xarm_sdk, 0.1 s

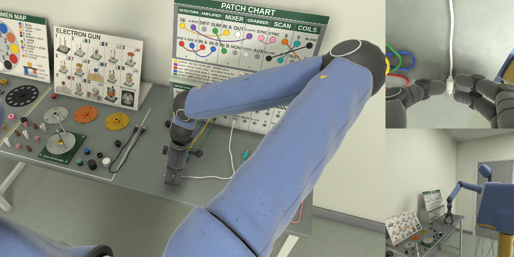R 602 -56 870, -5 17 -98, -97 -23 1, 13, tips 0 -19 159, 15 17 160, -15 17 160. Base. Camera 24 -310 1843, 63 19 -75, 29 -96 0
arm.set_servo_cartesian([602.4, -56.1, 869.9, 179.6, 10.0, -76.7])
arm.set_gripper_position(74)
arm.move_thumb(0.0, -18.6, 158.9)
arm.move_index(15.2, 17.0, 159.7)
arm.move_middle(-15.2, 17.5, 159.9)
base.move(0.0, 0.0, 0.0)

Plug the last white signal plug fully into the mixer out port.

arm.set_servo_cartesian([602.6, -56.4, 856.7, 179.9, 10.1, -76.7])
arm.set_gripper_position(75)
arm.move_thumb(0.0, -18.7, 158.2)
arm.move_index(15.2, 17.1, 159.6)
arm.move_middle(-15.2, 17.6, 160.0)
base.move(0.0, 0.1, 0.0)
